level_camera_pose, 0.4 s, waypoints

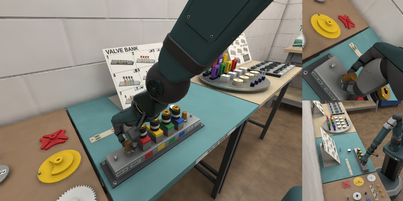R -70 295 289, 0 100 -1, -78 1 63, 9, tips 15 29 124, 16 60 125, 7 45 69. Base. Camera 360, -1 47 88, 100 2 0
R482574322500600499422501563009t500500500i500500500m500500500 B500500500

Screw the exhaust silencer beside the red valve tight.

R482574322501600500422501563012t492499500i509502500m500500499
